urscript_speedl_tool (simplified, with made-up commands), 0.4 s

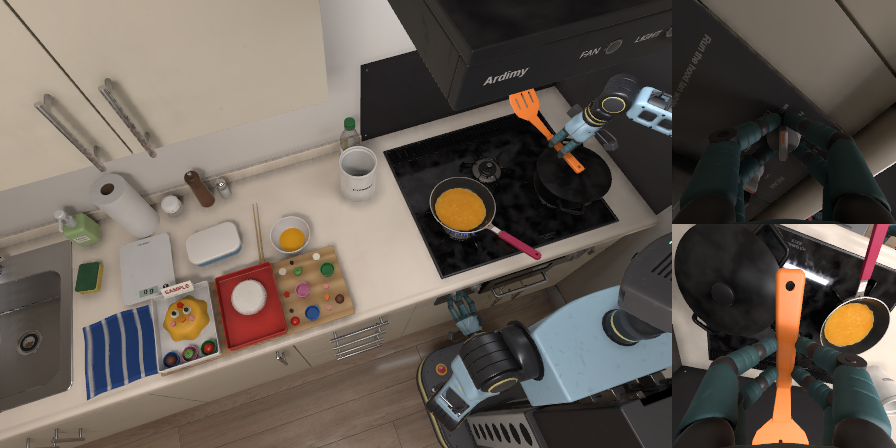R 573 912 682, -9 99 13, -83 0 -56, 15, tips 19 -13 130, 19 18 131, -19 15 131, -19 -14 131. L 336 1327 387, -30 1 95, -62 -76 -19, 3, tips 19 8 129, 19 -11 130, -19 -17 131, -19 16 131. Base. Camera 2061, -5 89 45, 100 5 0

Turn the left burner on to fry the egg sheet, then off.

right: speedl(in_tool([0.000, 0.000, 0.000, 0.00, 0.00, 0.00]), a=5)
right: rq_move(254)
right: set_thumb([0.000, 0.000, 0.000])
right: set_index([0.000, 0.000, 0.000])
right: set_middle([0.000, 0.000, 0.000])
right: set_ring([0.000, 0.000, 0.000])
left: speedl(in_tool([0.000, 0.000, 0.000, 0.00, 0.00, 0.00]), a=5)
left: rq_move(255)
left: set_thumb([0.000, 0.000, 0.000])
left: set_index([0.000, 0.000, 0.000])
left: set_middle([0.000, 0.000, 0.000])
left: set_ring([0.000, 0.000, 0.000])
set_base([0.000, 0.000, 0.000])
